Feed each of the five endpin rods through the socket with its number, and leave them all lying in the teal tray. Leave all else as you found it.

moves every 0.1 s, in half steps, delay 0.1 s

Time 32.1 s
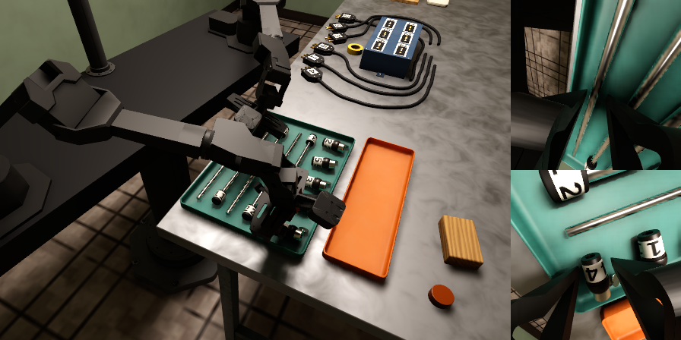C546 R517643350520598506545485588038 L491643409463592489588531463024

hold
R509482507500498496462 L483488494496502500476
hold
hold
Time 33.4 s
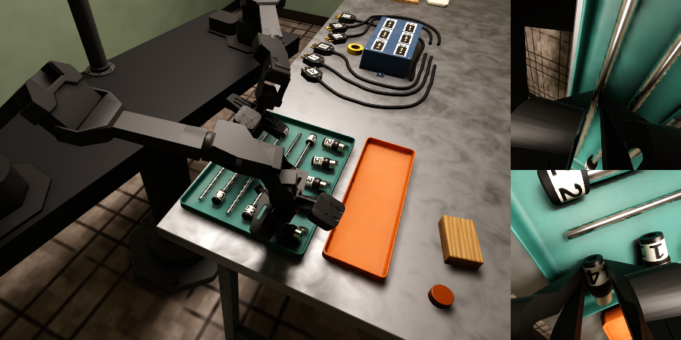C546 R516643350519598507546485588022 L490642409463592490588531464009

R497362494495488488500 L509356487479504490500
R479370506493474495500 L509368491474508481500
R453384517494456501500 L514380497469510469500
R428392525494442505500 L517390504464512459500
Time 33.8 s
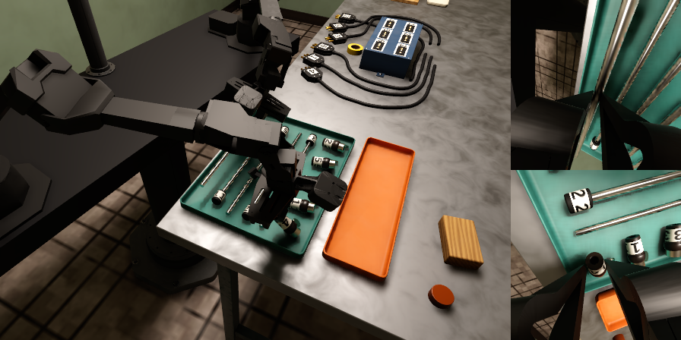C546 R514631350518598506538487592023 L493631409468594486589524461009

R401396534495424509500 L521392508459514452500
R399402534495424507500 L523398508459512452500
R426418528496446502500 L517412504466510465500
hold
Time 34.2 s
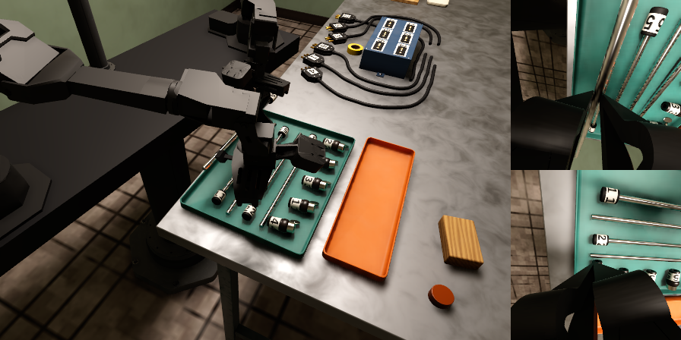C546 R498620354507599509498491600000 L497622411492596472588494453009

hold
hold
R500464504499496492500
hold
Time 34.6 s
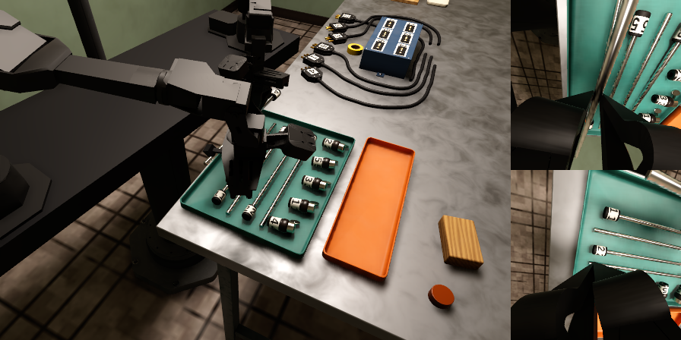C546 R496620355505599509495491600000 L498622412495595471588490453009

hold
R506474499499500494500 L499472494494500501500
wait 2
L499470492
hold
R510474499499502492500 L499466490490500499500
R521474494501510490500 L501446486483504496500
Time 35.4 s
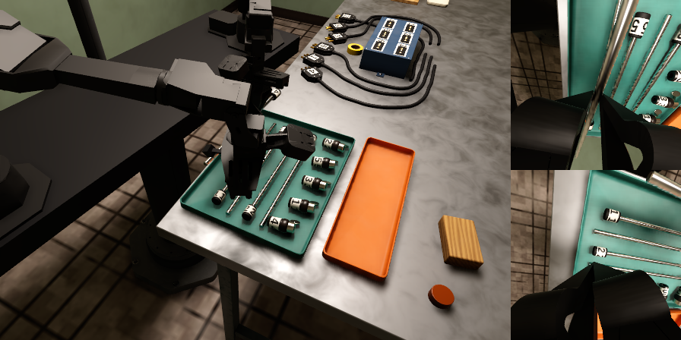C546 R496620355504600509495491599000 L498622412495596471588490453009

R535478488503522486500 L502428480477510490500
R554490482506538483500 L510418477472518481500
R566506475510552483500 L517406472465524471500
R576520472512560483500 L534400462458530460500
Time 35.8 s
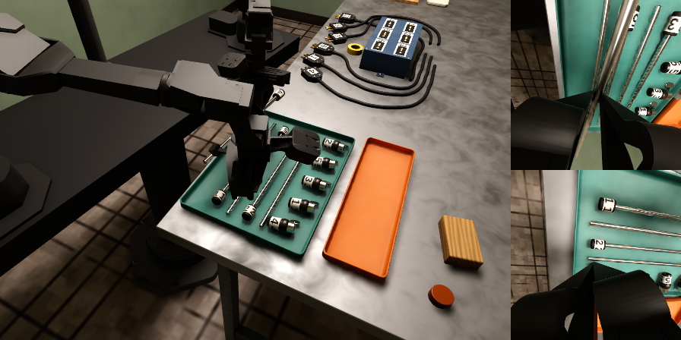C546 R501621354510599510510489599000 L500619410500593464583480448009

R578528472513560485538 L550394455449534453500
R568530479511548485500 L559386448443538450500
R553526489509532487500 L559382446437540450500
R534518501505516491500 L557382448437538456500
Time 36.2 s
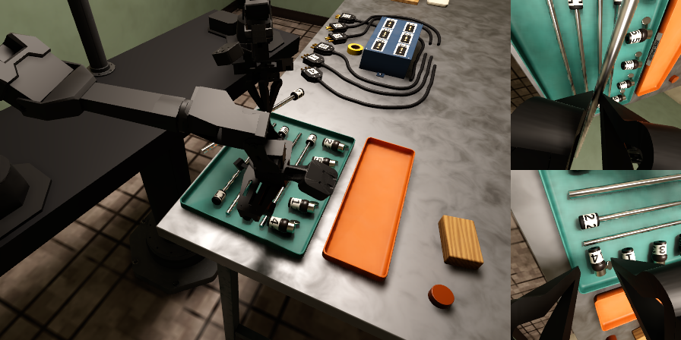C546 R510628351517598512535483592038 L506612404512583446565453441009

R521508508 L552392455442532462500
R513496509 L538416460455524472500
L518438464466518481500
L493444469475512490500
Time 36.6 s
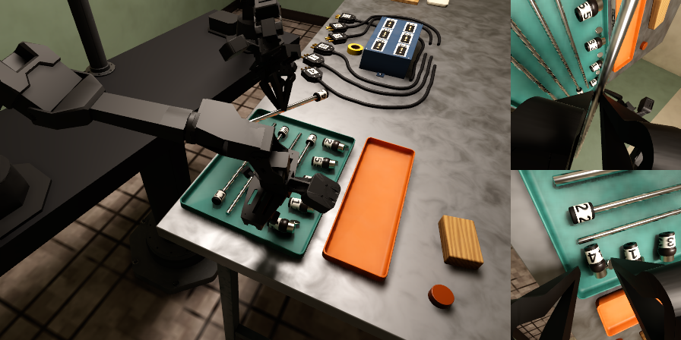C546 R512632351519597513539481590038 L513604396515564425542427446009

L475448470481508496500
R505486508 L471456477
L470456479
hold
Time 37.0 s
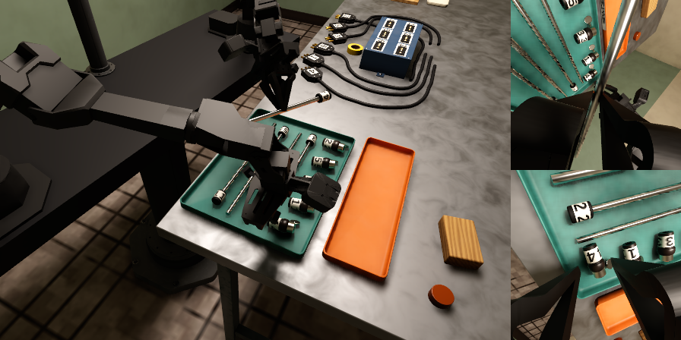C546 R512632352519597513539481590038 L511603394514561422539424448009

hold
L493458489
hold
R505486508500498498500
R503492508500494498500
R503500508498490498500
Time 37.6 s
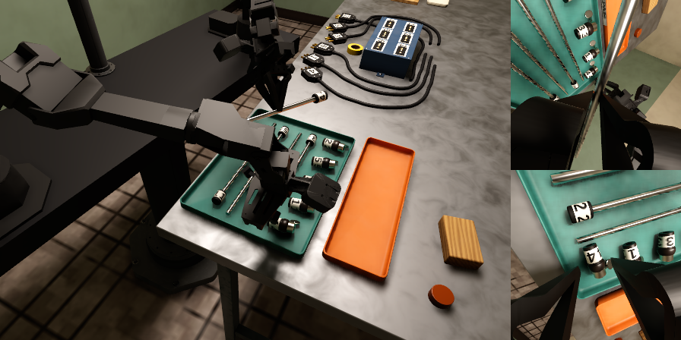C546 R512633352519597513539481590038 L510602393514561422539424447009

R505510510496486496500
R505522512496486496500
R506534516498490496500
R508536517
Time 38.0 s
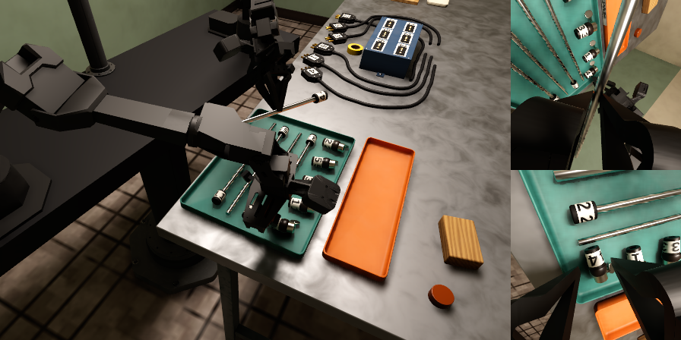C546 R512637352518598512534482592038 L510602393514561422539424447009

R510528515
R509520513
R509508511
R507500509
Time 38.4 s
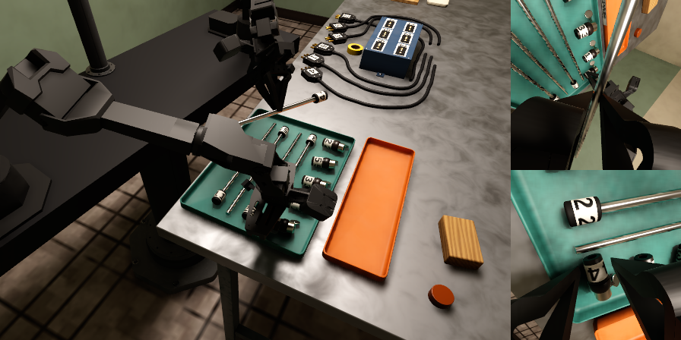C546 R513643353517598512533482593038 L510602393514561422539424447009

hold
R507490509500496496462
hold
hold
